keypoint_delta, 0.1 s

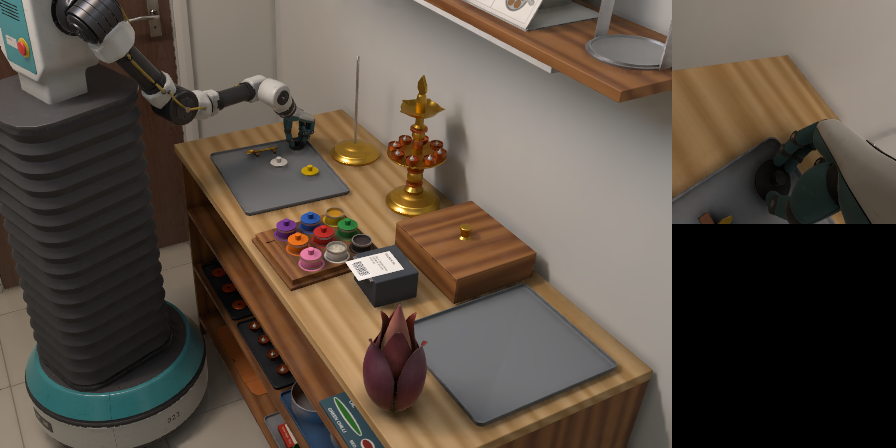R -103 1105 2109, 0 100 0, 65 0 76, 29, tips 15 25 124, 24 68 125, 6 69 125, -10 40 66, -21 39 59. Base. Camera 1924, 1 56 83, 100 -2 0

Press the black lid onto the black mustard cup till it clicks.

R500500500497500497503500503t500500500m500500500r500500500l500501500 B500500500
